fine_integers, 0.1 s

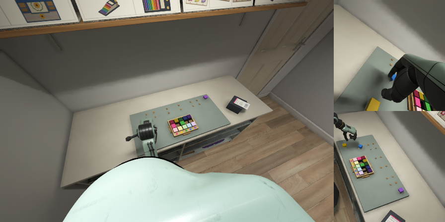R 470 -76 100, -1 -1 -100, 97 -26 0, 26, tips 19 25 149, 20 88 150, 8 52 89, -13 48 79. Base. Camera 96 -34 787, 54 -28 -79, -46 -89 0
46951,-7566,10022,24848,19111,-182,2572,1942,2498,14864,1995,8755,15022,813,5205,8904,-1338,4841,7926,0,0,0

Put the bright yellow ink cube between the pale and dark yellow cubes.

47064,-6449,10174,24945,19050,-48,2601,1950,2476,14865,1989,8735,15018,809,5199,8862,-1336,4841,7937,-14,0,-1
